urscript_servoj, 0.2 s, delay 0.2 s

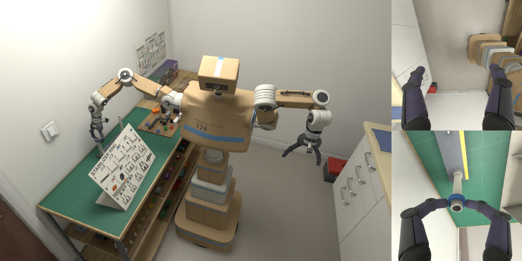R joints 11 113 -47 82 -41 25 11, 244 -719 142, 24 -8 -97, 28 96 -1, 29, tips 0 -23 130, 0 22 130. L joints 143 -13 81 114 84 55 -109, 223 454 384, 0 0 -100, 0 -100 0, 126, tips 0 75 146, 0 -74 147. Torso joints 525. Base. Camera 1068 236 1164, -72 -25 -65, -33 94 1
servoj([0.1959, 1.9729, -0.8240, 1.4267, -0.7185, 0.4279, 0.1954]) # right
rq_move(197) # right
set_thumb([0.000, -0.023, 0.130]) # right
set_index([0.000, 0.022, 0.130]) # right
servoj([2.4989, -0.2317, 1.4055, 1.9979, 1.4622, 0.9561, -1.9015]) # left
rq_move(0) # left
set_thumb([0.000, 0.075, 0.146]) # left
set_index([0.000, -0.074, 0.147]) # left
set_torso([0.525])
set_base([0.000, 0.000, 0.0000])

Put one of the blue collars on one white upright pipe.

servoj([0.4949, 1.9741, -1.2550, 1.5719, -0.3656, 0.2686, 0.2322]) # right
rq_move(227) # right
set_thumb([0.000, -0.020, 0.129]) # right
set_index([0.000, 0.018, 0.129]) # right
servoj([2.4985, -0.2321, 1.4067, 1.9970, 1.4624, 0.9554, -1.8997]) # left
set_base([0.000, 0.000, 0.0005])
